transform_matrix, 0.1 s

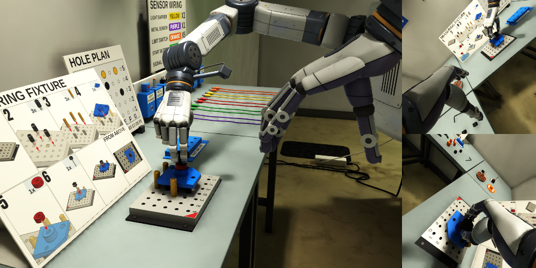R 557 -25 102, 0 -1 -100, 23 97 -1, 28, tips 15 25 124, 24 67 125, 7 69 125, -10 40 59, -21 40 53. L 397 338 253, 0 0 -100, -87 50 0, 96, tips 15 12 123, 21 -106 124, 4 -106 125, -13 -107 122, -28 -104 102. Base. Camera 574 743 415, -7 -94 -33, -100 8 -1
right matrix: -0.973 0.229 -0.001 0.557 0.229 0.973 -0.007 -0.025 -0.001 -0.007 -1.000 0.102; gripper: 0.028; thumb: 0.015 0.025 0.124; index: 0.024 0.067 0.125; middle: 0.007 0.069 0.125; ring: -0.010 0.040 0.059; little: -0.021 0.040 0.053
left matrix: -0.497 -0.868 0.003 0.397 -0.868 0.497 -0.004 0.338 0.002 -0.005 -1.000 0.253; gripper: 0.096; thumb: 0.015 0.012 0.123; index: 0.021 -0.106 0.124; middle: 0.004 -0.106 0.125; ring: -0.013 -0.107 0.122; little: -0.028 -0.104 0.102
base: 0.000 0.000 0.000

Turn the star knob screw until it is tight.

right matrix: -0.877 0.481 -0.001 0.558 0.481 0.877 0.002 -0.024 0.002 0.001 -1.000 0.102; gripper: 0.014; thumb: 0.017 0.041 0.120; index: 0.023 0.059 0.122; middle: 0.006 0.062 0.122; ring: -0.010 0.041 0.057
left matrix: -0.497 -0.868 0.002 0.397 -0.868 0.497 -0.003 0.338 0.002 -0.004 -1.000 0.252
